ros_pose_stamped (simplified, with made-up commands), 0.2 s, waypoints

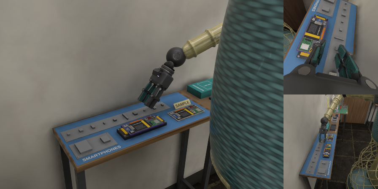R 606 -274 80, 21 59 -78, 95 -32 1, 39. Camera -2 550 636, 54 -70 -46, -78 -62 2
pose: {position: {x: 0.6062, y: -0.2737, z: 0.0799}, orientation: {x: -0.765, y: -0.550, z: -0.275, w: 0.190}}
gripper: {position: 0.0394}

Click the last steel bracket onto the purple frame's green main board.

pose: {position: {x: 0.6163, y: -0.3196, z: 0.0692}, orientation: {x: -0.766, y: -0.551, z: -0.273, w: 0.187}}
